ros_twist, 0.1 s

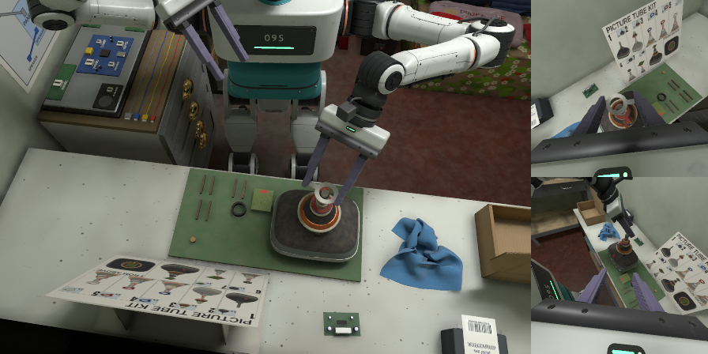R 309 -89 415, 45 50 -73, 74 -67 0, 60. L 537 112 297, 51 -31 -80, -53 -85 -1, 66. Base. Camera 866 11 1017, -44 -3 -90, -3 100 -1

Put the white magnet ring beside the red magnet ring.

right_twist: {linear: {x: 0.000, y: 0.000, z: 0.000}, angular: {x: 0.00, y: 0.00, z: 0.00}}
right_gripper: {position: 0.060}
left_twist: {linear: {x: -0.013, y: 0.003, z: 0.000}, angular: {x: 0.00, y: 0.00, z: -1.21}}
left_gripper: {position: 0.056}
cmd_vel: {linear: {x: 0.000, y: 0.000}, angular: {z: 0.00}}
